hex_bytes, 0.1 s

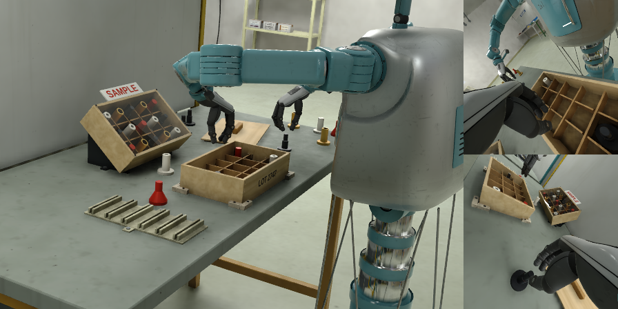R 227 546 2069, -1 100 0, -95 0 -30, 20, tips 15 30 124, 24 64 125, 6 65 125. L 4 495 1698, 0 100 0, -74 0 -67, 15, tips 15 -31 125, 23 -62 125, 7 -62 125. Base. Camera 628, 2 30 95, 100 -8 0

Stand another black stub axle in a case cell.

7FC7FD84E800800800CB5800800800800800800800800800800800800800800800D5D800800800800800800800800800800800800
